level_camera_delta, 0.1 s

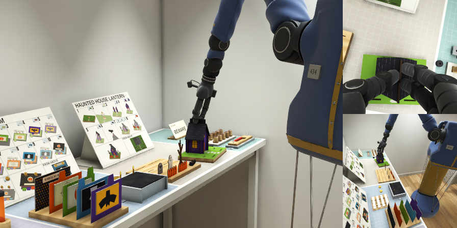R 111 397 2244, -26 95 19, 33 -10 94, 0, tips 0 -12 177, 15 11 178, -15 10 178. Base. Camera 551, 0 17 99, 100 0 0

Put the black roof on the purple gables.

R500500500500500500504t500497499i500504499m500503499 B500500500
